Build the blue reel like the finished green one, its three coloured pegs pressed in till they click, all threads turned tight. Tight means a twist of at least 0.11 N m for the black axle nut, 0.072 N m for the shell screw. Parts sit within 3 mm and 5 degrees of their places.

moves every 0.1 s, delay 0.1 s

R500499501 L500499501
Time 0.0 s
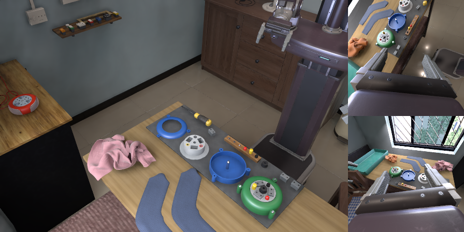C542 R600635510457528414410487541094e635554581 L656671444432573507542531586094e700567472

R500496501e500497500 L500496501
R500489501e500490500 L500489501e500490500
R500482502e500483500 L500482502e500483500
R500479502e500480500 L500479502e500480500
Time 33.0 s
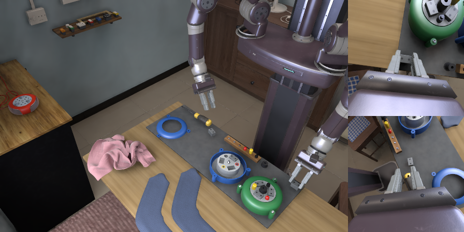C542 R546715505528579446412500453027e533600538 L624737417459583463432500573031e647620431

L500493501
L498485502500501500500
L491473504500504499500
L480464508501509498500
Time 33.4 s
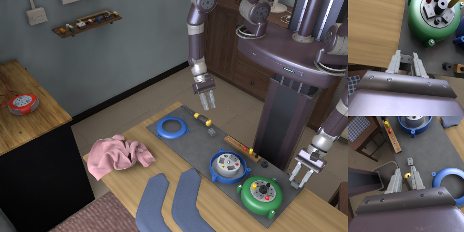C542 R546715504528579446412500453027e533600538 L623732417459584463433500574031e645613432

R500499501 L464464514502517497500
L451470519503523497500
L443478522503527497500
L440486523502528499500
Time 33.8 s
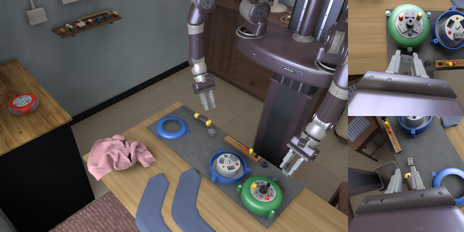C542 R546715505528579446412500453027e533600537 L606718423456587477455501590031e630598438

L440492523502528501500
L440496523502528502500
L440500523501527503500
L441505523501525504500
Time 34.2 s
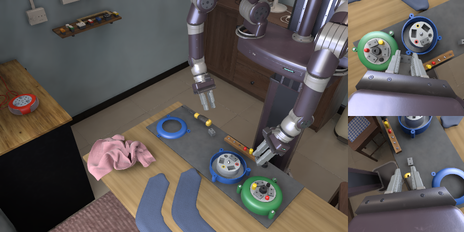C542 R546715504528579446412500453027e533600537 L579715433451587499496499600031e613597442

L445509521501522505500
L453513518500518505500
L467514513500511504500
L480512508500505502500
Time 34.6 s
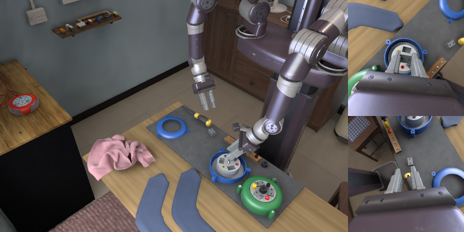C542 R546715505528579446412500453027e533600538 L556720441448584515526499597031e601606444

L492506503
L499501501500500501500
hold
hold
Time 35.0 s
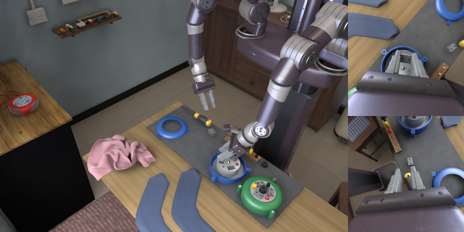C542 R546715505528579446412500453027e533600538 L553723442447583516528500596031e600608445

hold
hold
L501499499
hold
hold
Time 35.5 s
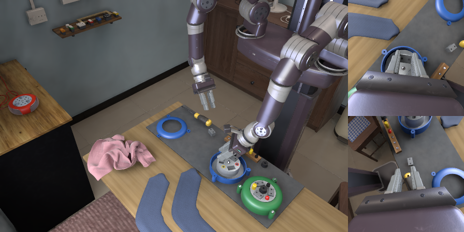C542 R546715505528579446412500453027e533600538 L553723442447583516528500596031e600608444

hold
L502501501
L502503501
L502504501
L502504501
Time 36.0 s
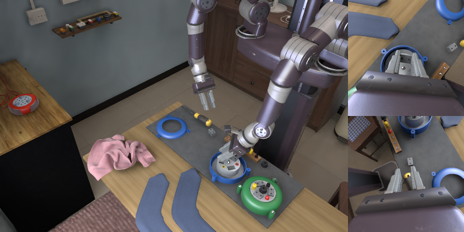C542 R546715505528579446412500453027e533600538 L553724442447583516528500596031e600610444

L502504501
L502504501
L501504501
L501504500
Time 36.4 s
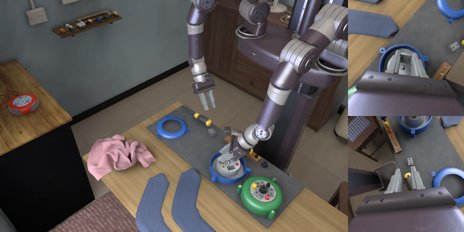C542 R546715505528579446412500453027e533600538 L553727442447583516528500596031e600612444

L501504500
L501504500
L501504500
L501504500
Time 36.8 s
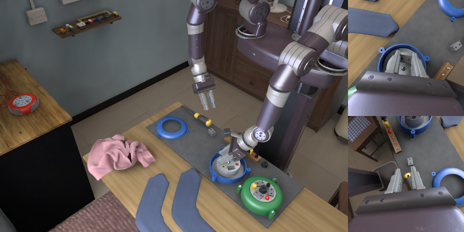C542 R546715505528579446412500453027e533600538 L553729442447583516528500596031e600614444

hold
L501500501
hold
hold
L501500500500500500510
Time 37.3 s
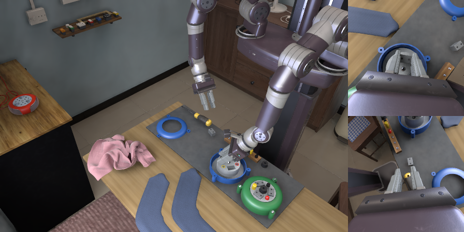C542 R546715505528579446412500453027e533600538 L553730442447583516528500596031e600615444

L501500500500500500506
L501499500
L501493500
L501485501
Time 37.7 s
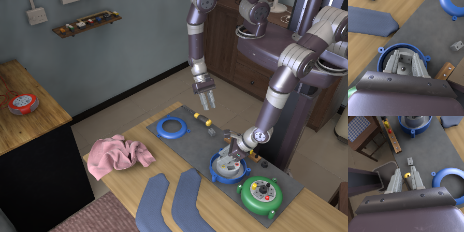C542 R546715505528579446412500453027e533600538 L553729442447583516528500596037e600614444

L501481511500506499500
L500481525500513499500
L498487540500521499500
L498495553500528499500
